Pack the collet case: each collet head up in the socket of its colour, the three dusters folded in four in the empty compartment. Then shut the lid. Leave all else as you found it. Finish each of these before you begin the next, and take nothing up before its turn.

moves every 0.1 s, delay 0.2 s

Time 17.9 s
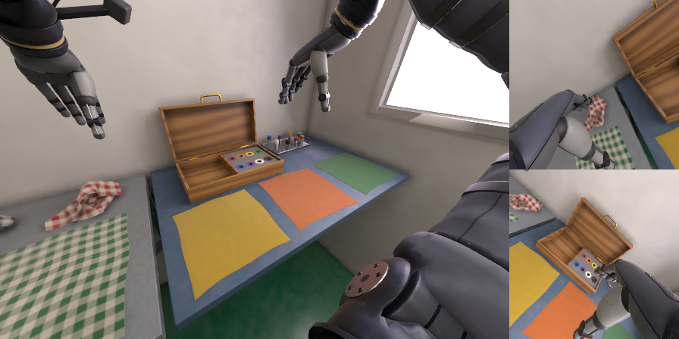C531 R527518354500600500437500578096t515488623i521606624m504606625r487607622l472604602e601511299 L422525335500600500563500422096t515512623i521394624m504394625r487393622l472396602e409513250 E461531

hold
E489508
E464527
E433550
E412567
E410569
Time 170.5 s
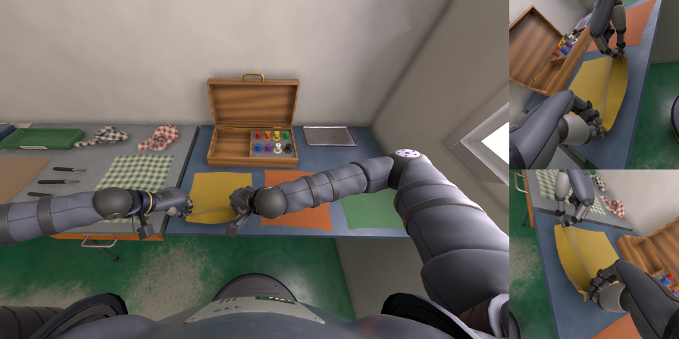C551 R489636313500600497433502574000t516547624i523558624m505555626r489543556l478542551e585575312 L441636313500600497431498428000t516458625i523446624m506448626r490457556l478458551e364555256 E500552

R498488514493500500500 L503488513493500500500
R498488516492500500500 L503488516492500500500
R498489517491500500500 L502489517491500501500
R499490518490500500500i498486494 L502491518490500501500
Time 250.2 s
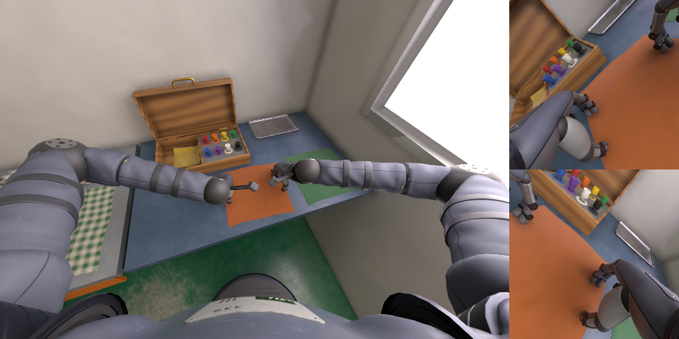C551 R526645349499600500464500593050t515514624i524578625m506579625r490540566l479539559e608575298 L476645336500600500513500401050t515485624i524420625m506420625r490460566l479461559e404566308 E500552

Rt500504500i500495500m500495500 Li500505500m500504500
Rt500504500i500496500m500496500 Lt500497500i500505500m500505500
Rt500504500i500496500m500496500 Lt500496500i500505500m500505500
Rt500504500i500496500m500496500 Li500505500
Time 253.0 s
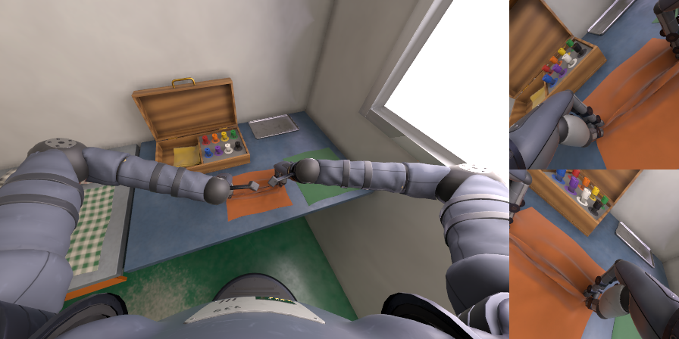C551 R525645349499600500464500593000t514537625i524547625m506551625r490540563l479539557e608575299 L476645336500600500512500401000t515462625i524451625m506453623r490460563l479460556e404566308 E500552

Lr500500497l501499498
Ri493480490r500500497l500500498 Ll500500498
Rl500500498 Lr500499497l500500498
Rr500501497 Lm499511493l500500498
Rl500501498
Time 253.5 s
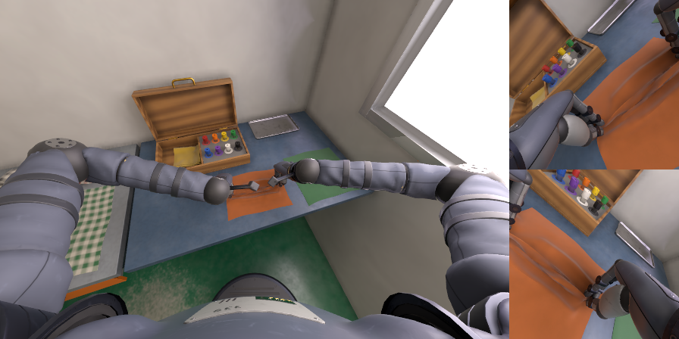C551 R525645349499600500464500593000t514538624i524548625m507551625r491540559l479539554e608575299 L476645336500600500512500401000t516461625i525450626m506456622r490460559l479460554e404566308 E500552

Lr499499499l500499499
R501500500r499501499 L499501500l500499499
R501497500l500501499 L499497500r499499499
R501492501r499501499 L499492500r500499499
R501486501r500501499 L499487500r500498499
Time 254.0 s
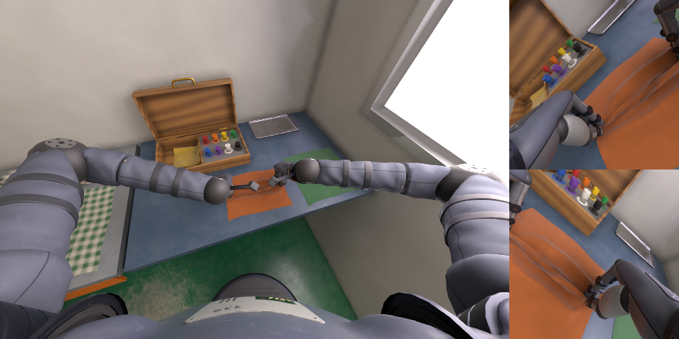C551 R525645348499600500464500593000t514537624i524548625m507551625r490541557l479540551e608575299 L476645336500600500513500401000t516461625i525450626m505456622r490459557l478459552e404566308 E500552

R500481500r500502499l500501500 L500483500
R500478500500499499500e503486502 L500480500
R499477500e502484503 L499477500
R498476500500499500500e502486502 L498476500
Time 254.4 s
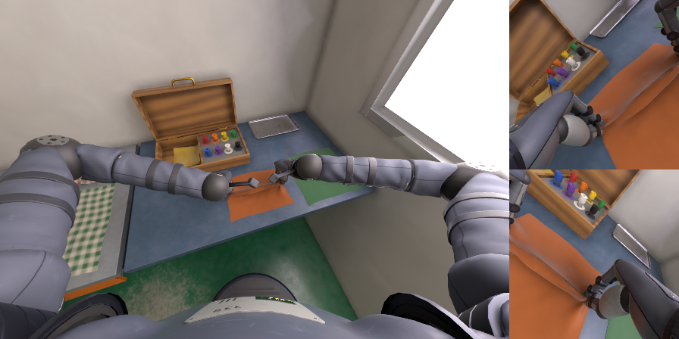C551 R526638349500600500464500593000t513538624i524548625m507551625r490543556l478542551e609570299 L476639336500600500512500401000t516461625i525450626m505456622r490457556l478458551e402562308 E500552

R497476500e501488502 L497476499
R495476501500499500500e499488504 L497476500
R492477503e496488506 L494477501500499500500e493484497
R488479505500499500500 L490480503e490485494
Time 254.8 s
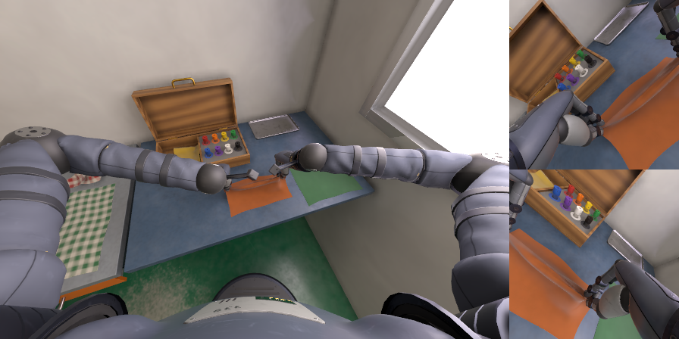C551 R525628349500600500463500593000t513538624i524548625m507551625r490543556l478542551e610565300 L475628336500600500513500401000t516461625i525450626m505456622r490457556l478458551e400556307 E500552

R484483508500498500500 L486482505500499500500e487488492
R482487510 L482486507500498500500e484490488
R481490512500498500500 L481489509
R481492514 L481492512500499500500
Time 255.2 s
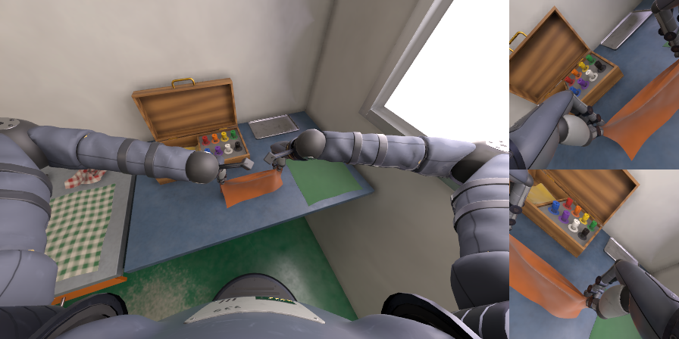C551 R519620351500600500460500592000t513538624i524548625m507551625r490543556l478542551e605562304 L470620337500600500514500401000t516461625i525450626m505456622r490457556l478458551e394551303 E500552

R482495516500499500500 L482495515500498500500
R483498517500499500500 L483498516
R484500519500499500500 L484500518500499500500
R485501519500499500500 L485501519500499500500
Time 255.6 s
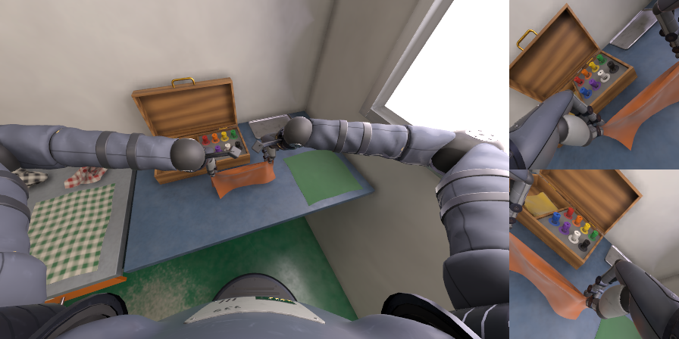C551 R511617358500600500459500591000t513538624i524548625m507551625r490543556l478542551e597560310 L462617343500600500517500401000t516461625i525450626m505457622r490457556l478458551e389549298 E500552

R486502519 L485503519
R485502519501499500500 L485504518501498500500e496500496
R488506514503498501500 L488508511503498501500e498502498
R493513505506499502500 L494514500506499503500e499506500
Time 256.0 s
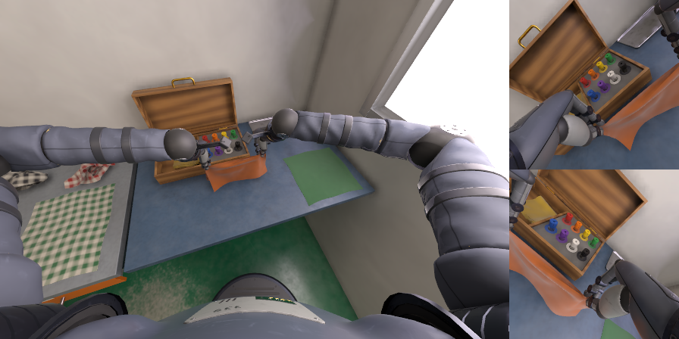C551 R504617366500600499457501590000t514538624i524548625m507551625r490543556l478542551e588561313 L455617351500600500518500402000t516461625i525450626m505457622r490457556l478458551e386549296 E500552

R499517495508500503500 L501517490509500503500
R504517486509500503500 L506516483510500503500
R507516480510500503500e517516489 L507514480510500503500
R507515478510500504500e519516487 L507513479510500503500
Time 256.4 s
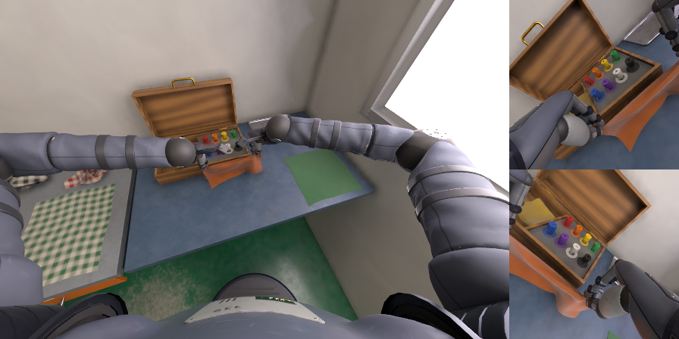C551 R502623367497600508456491590000t514538624i524548625m507551625r490543556l478542551e590567312 L453624350497599510519510402000t516461625i525450626m505457622r490457556l478458551e387554296 E500552

R507514479510500504500 L507514479509500503500
R507514479509500503500 L507515479509500504500
R507515480509500503500 L507515480508500503500
R507516481508500503500 L507515481508500502500
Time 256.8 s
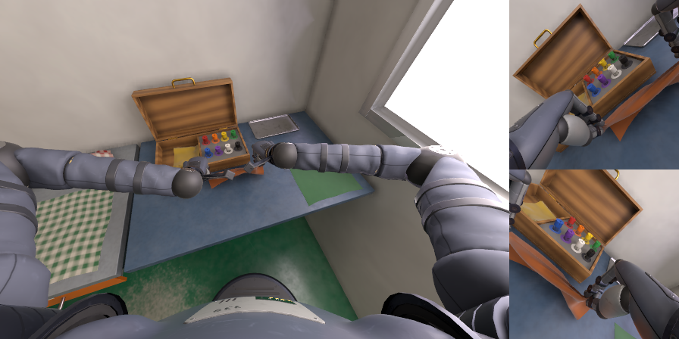C551 R504629359492597523457476587000t514538624i524548625m507551625r490543556l478542551e597575306 L456629342492597524519525405000t516461625i525450626m505457621r490457556l478458551e390562299 E500552

R506517482507500502500 L506516483507500502500e514518507
R505516483507500502500 L505515484506500502500
R504514486506500502500 L504514487505500502500
R504512489505500501500 L504512489505500502500
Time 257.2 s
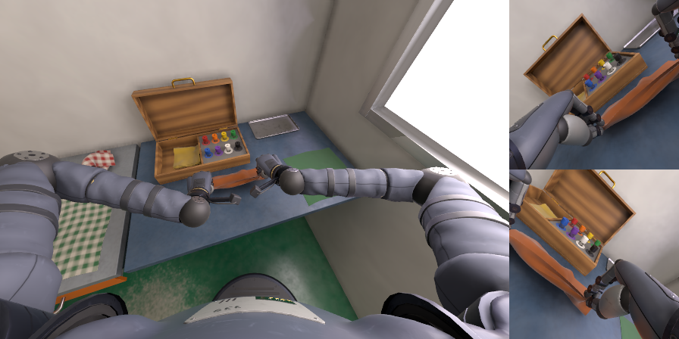C551 R507636351489593534458464584000t514538624i524548625m507551625r490543556l478542551e602584299 L459636335489593535517536408000t516460625i525450626m505457621r490457556l478458551e395570301 E500552

R503509491504500501500 L503509492504500502500
R502507493 L502506494
R501504496501500501500 L501503497501500500500
L500502499
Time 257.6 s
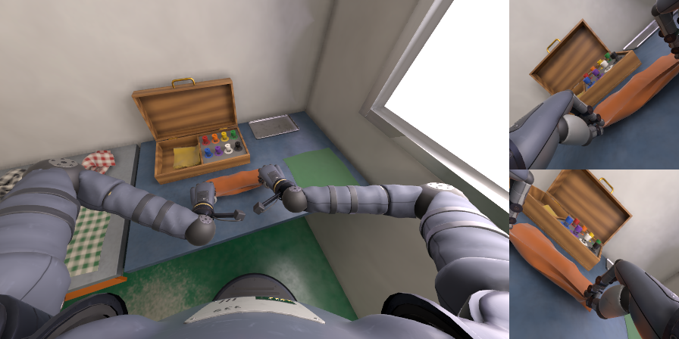C551 R508640347487591540459458581000t514538624i524548625m507551625r490543556l478542551e603589295 L460640331486590540516542411000t517460625i525450626m505457621r490457556l478458551e398575302 E500552

hold
hold
hold
Rt506535482i494485492m498485490r500500501 Lt503464481i493518492m499507496r500500501
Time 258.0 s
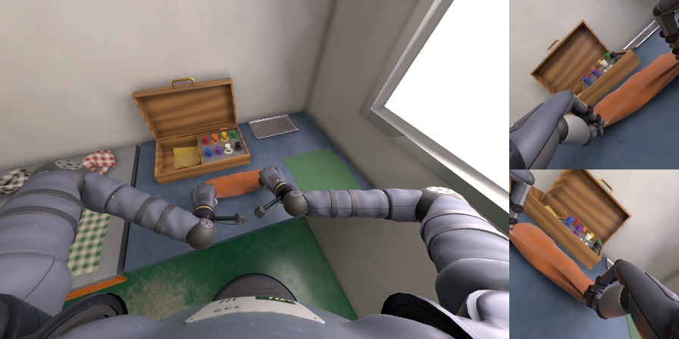C551 R509641346486590541460457581000t513538624i524548625m507551625r490543556l478542551e604590294 L460641330486590541516543411000t517460625i525450626m505457621r490457556l478458551e399576302 E500552

Rt503514494i499501499m499501497r500499502l501498502 L500499500t501486493i498501498m501491501r500501502l500501501
Rt502489499i500520501m500517499r500499505l501499505 Lt499513499i500483500m501475503r500501505l501502506
Rt502479500i499526501m500523500r500498505l501498505 Lt498524500i500477500m501471504r500502505l501502505
Rt502474501i499522500m500524501r500499504 Lt497528500i499479499m500472504r500501504l500501504
Rt500484501i499514499m500512501 Lt499516500i498486499
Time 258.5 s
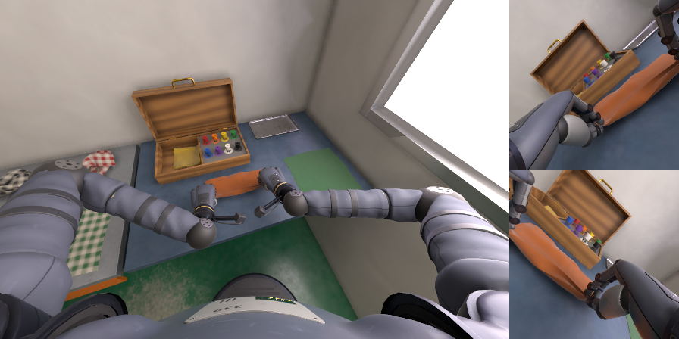C551 R509641346486590541460457581007t515537623i524558626m506560624r490542559l479541554e604590294 L460641330486590541516543411005t517462623i525442626m506443623r490458559l479460554e399576302 E500552

Rt500495500i500505499r500500502l500500502 Lt500504500i499495500m499495500r500500502l500500502
Ri500502500m500499500r500500502l500500502 Lr500500502
Rr500500502 Lm500501500r500500502
Rr500500502l500500502 Lr500500502l501500502
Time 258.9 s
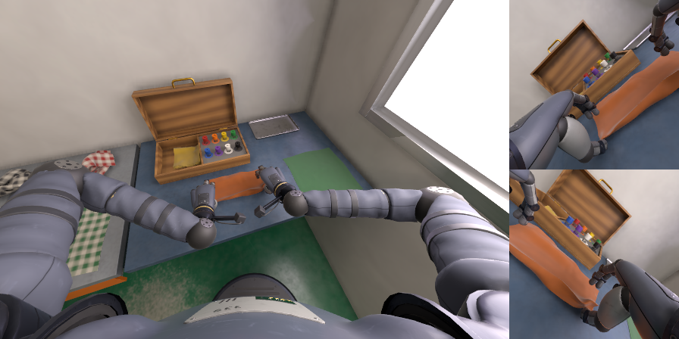C551 R509641346486590541460457581046t515516624i524576625m506577625r490541563l479540557e604590294 L460641330486590541516543411045t515484624i524424625m506423625r490459563l478461557e399576302 E500552

R500499500
Rr500499501 Lr500501501
Rr500499501 L500499499r500501501
R500499500
L500499500
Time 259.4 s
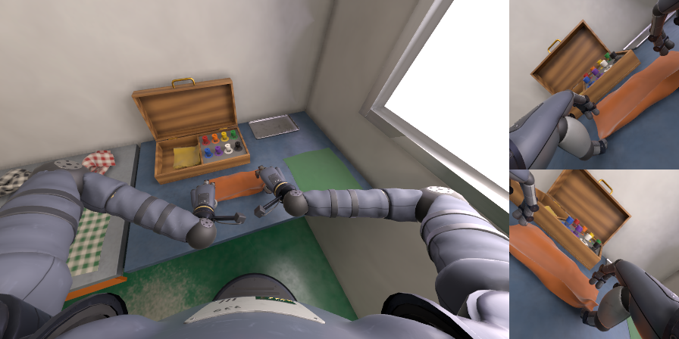C551 R509641346486590541460457581045t516517624i524576625m506577625r490541565l478540559e604590294 L460641330486590541516543411044t515483625i524424626m506424625r490459565l479461560e399576302 E500552

R500499500 L500498500
R501498500 L500498500
R501497500 L500498500
R500498500
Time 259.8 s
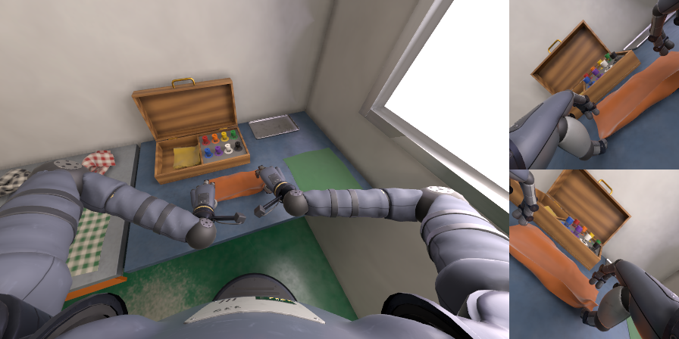C551 R509641346486590541460457581045t516517624i524576625m506577625r490540566l478540559e604589294 L460640330486590541516543411044t515483625i524424626m506424625r490460566l479461560e398576302 E500552

L500499500
hold
hold
hold
R501499497e501496502 L501499497
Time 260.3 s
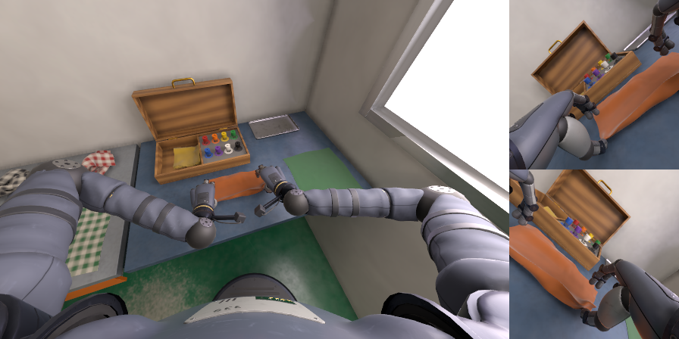C551 R509640346486590541460457581045t516517624i524576625m506577625r490540566l478540559e604589294 L460640330486590541516543411044t515483625i524424626m506424625r490460566l479461560e398576302 E500552

R502498493499500499500e503496501 L502498493499500500500
R503497489498500499500e504497499 L504497490498500500500e504500503
R503496488497499499500 L505495489497501499500e503497503
R502493491495496497500 L505493491494504499500
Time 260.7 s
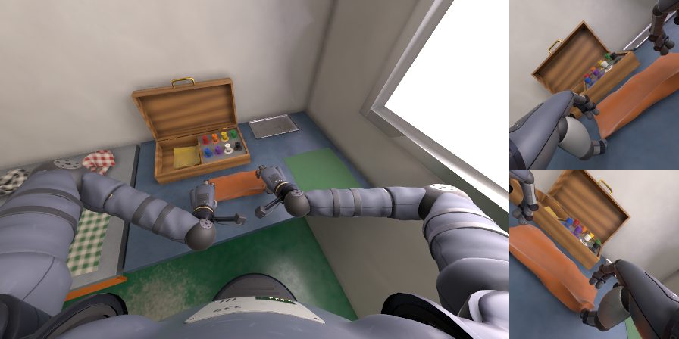C551 R510639343487591540459458581045t516517624i524576625m506577625r490540566l478540559e605588294 L461639327487591540516542411044t515483625i524424626m506424625r490460566l479461560e399576302 E500552

R500491495492493494500t499504500i500496500m500496500 L504492496490507500500t500495500i500505500m500504500
R497491498490491493500i500495500m500495500 L503491500488509500500t500494500i500506500m500505500
R495491500490490493500t500504500i500495500m500495500 L502491502488510499500i500506500
R495492502490490494500t500503500i500495500m500495500 L502492504488510498500t500495500i500506500m500505501
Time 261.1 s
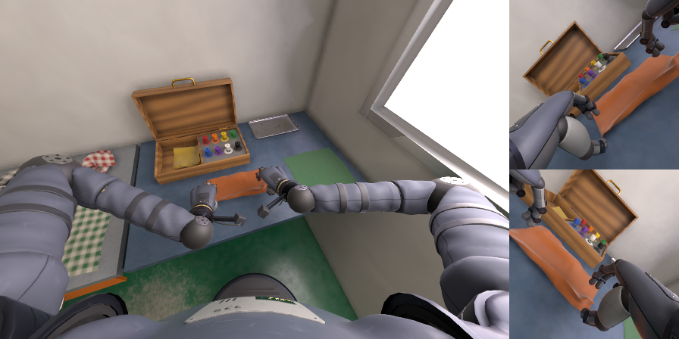C551 R510636340490595531451468581041t515519624i524574625m506575625r490540566l478540559e606583296 L463636325490595531510532406040t515481625i524426626m506425625r490460566l479461560e397572302 E500552

R495493503489490495500t500503500i500495500m500495500 L502492506489510498500t500495500i500506500m500505501
R495493504489490496500t500503500i500495500m500495500 L502494506489510498500t500495500i500507500m500505500
R495494504490491496500t500503500i500495500m500495500 L502494507489509497500t500495500i500507500m500506500e488480491
R495495504492492496500t500503500i500495500m500495500 L501495507491508497500t500495500i500507500m500506500e491481493
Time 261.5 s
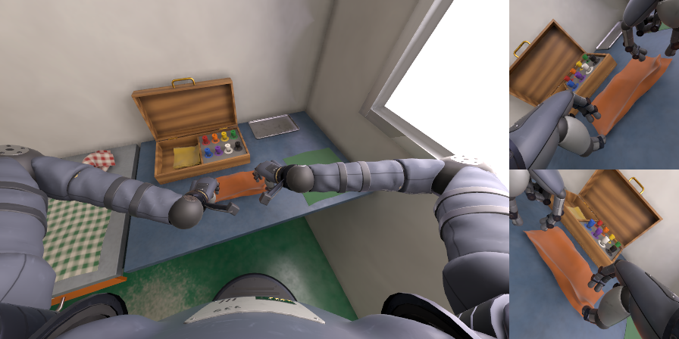C551 R508633341495599513436487575030t515523624i524567625m506568625r490540566l478540559e604569303 L464633326496599513494513401025t515474625i524435626m506432626r490460566l479461560e389560298 E500552

R495496504493493497500t500503500i500495500m500495500e491480510 L501496506493507498500t500495500i500507500m500506500
R497497503494495498500t500504500i500495500m500495500e491483508 L500497504495505499500t500495499i500507499m500506499
R498497502496497498500i500495500m500495500 L500497503496503499500t499495499i500507499m500506499
Rt500504500i500495500m500495500 Lt499495500i500506500m500506500
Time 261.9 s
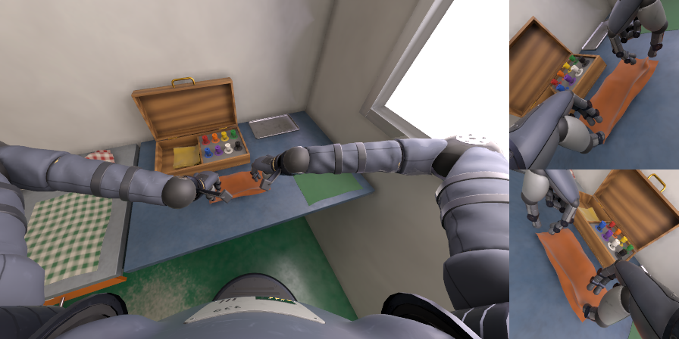C551 R506631342499600502428498569020t515526624i524561625m506561625r490540566l478540559e600561307 L465631328500600502484502401011t516468625i524444626m506440626r490460566l479461560e386554296 E500552

R500500500t500504500i500495500m500495500 Lm500505500
Rt500504500i500494500m500495500 Lt500497500m500505500
Rt500504500i500494500m500495500 Lt500495500m500505500
Rt500504501m500495500 Lt500495500
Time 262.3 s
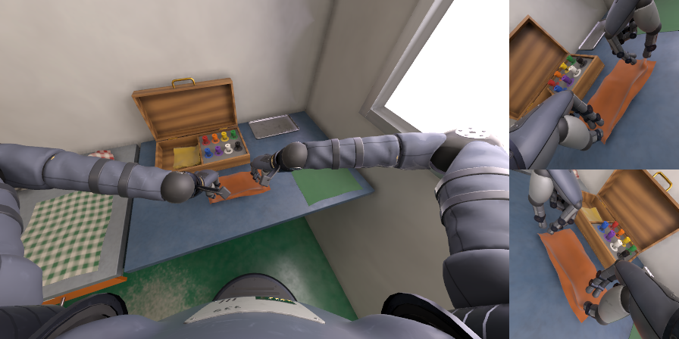C551 R506631342500600500427500568009t515531624i524555626m506555625r490540566l478540559e599560308 L465631329500600500483500402001t515463625i524449626m506446625r490460566l479461560e385553295 E500552

Rt500504501 Lt500495500
Rt500505500 Lt501494498i499503498m500504498
R500502501t500507500 L500502501t502486494i498507497m499507496r500500498l500500498
R500505503t500507500 L499505502t502483492i497508496m499509495r500500497l500500497
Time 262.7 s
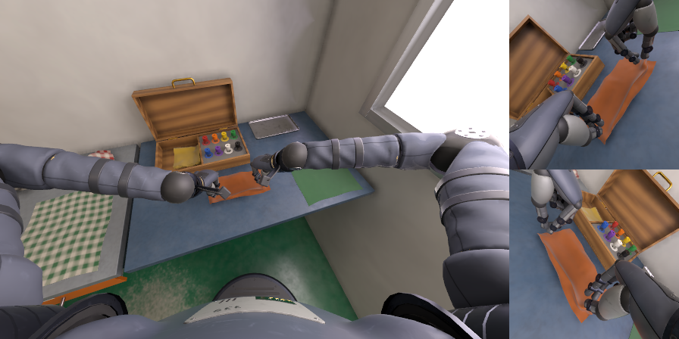C551 R506631342500600500427500568000t515536625i524551626m506551626r490540566l478540559e599560308 L465631329500600500483500401000t515459625i524450626m506449626r490460566l479461560e385553295 E500552

R500507504t500505500i500499500 L498507504t502486494i498507497m499507496r500500497l501500497
R500508505t500510496i499495498m500496497r500500499l501500499 L497508505t501496499i499502499m500502499r500500497l501499497
R500509507t501515494i498492497m499493496r500500498l501500498 L496510505t501499500i500501500m501501500r500500497
R501510507t502518492i497491496m499492495r500500497l501500497 L496511505t500499500l500500498
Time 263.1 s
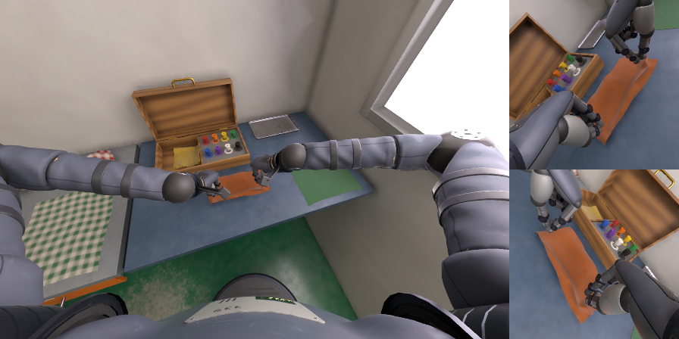C551 R506634344500600500427500568000t515541625i524551626m506550625r490540566l479540559e598561308 L464634330500600500483500401000t515457623i524450625m505451625r490460562l479461556e385555295 E500552

R501511507m499492496r500500497 L496511506t500498499m500501499r500499498l500500498
R501511507t501508497i499496498m500497498r500500497l501500498 L496511506
R501511505t500502499i500498499m500499500r500500497l500500498 L497511503r500499500l500499500
R502510501t500501499i500499499m500499500r500500497l500500498 L499511499
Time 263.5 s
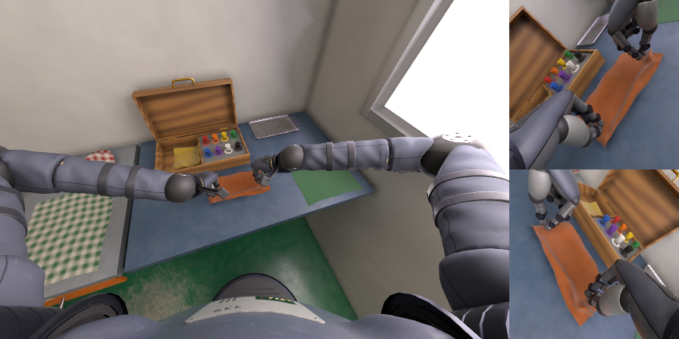C551 R506639347500600500427500568000t515543624i523550625m506549624r490540562l479540556e597564309 L462639333500600500483500401000t515459624i524450626m506450625r490459560l479460554e385557295 E500552

R503509495m500499500r500501498l500500498 L501510494l500500501
R504507491l500501499 L503508491t500497499i499502499
R504506490i500496499m500497499 L504507489
R504506489t502517494i497489497m499490496r499501501l500500501 L504507488
